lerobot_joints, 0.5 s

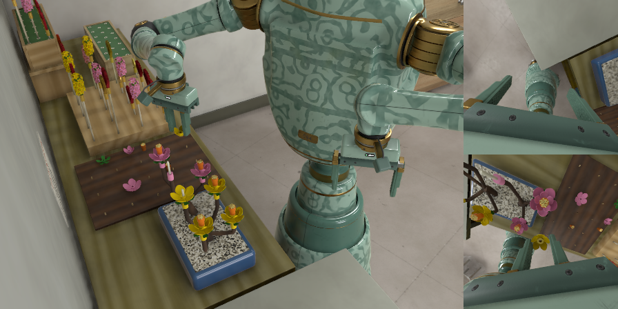R joints 64 56 -56 127 133 -135 106, 371 -249 273, -1 0 -100, 16 -99 0, 33. L joints 107 60 -108 143 -122 97 -103, 294 222 261, 0 1 -100, 41 -91 -1, 110. Torso joints 388. Base. Camera 1011 473 949, -59 -51 -63, -62 79 -6
{"right_j1.pos": 64.5, "right_j2.pos": 56.0, "right_j3.pos": -55.7, "right_j4.pos": 126.6, "right_j5.pos": 132.5, "right_j6.pos": -135.4, "right_j7.pos": 106.2, "right_grip.pos": 30, "left_j1.pos": 106.9, "left_j2.pos": 60.1, "left_j3.pos": -108.0, "left_j4.pos": 143.3, "left_j5.pos": -122.0, "left_j6.pos": 97.2, "left_j7.pos": -102.9, "left_grip.pos": 100, "t1.pos": 388.2, "forward.pos": 0.0, "left.pos": 0.0, "turn_left.pos": 0.0}

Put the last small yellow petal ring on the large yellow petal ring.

{"right_j1.pos": 80.3, "right_j2.pos": 35.3, "right_j3.pos": -65.9, "right_j4.pos": 106.9, "right_j5.pos": 136.1, "right_j6.pos": -138.6, "right_j7.pos": 111.4, "right_grip.pos": 28, "left_j1.pos": 106.8, "left_j2.pos": 60.1, "left_j3.pos": -108.0, "left_j4.pos": 143.3, "left_j5.pos": -121.9, "left_j6.pos": 97.1, "left_j7.pos": -103.0, "left_grip.pos": 100, "t1.pos": 388.2, "forward.pos": 0.3, "left.pos": 0.1, "turn_left.pos": 0.0}
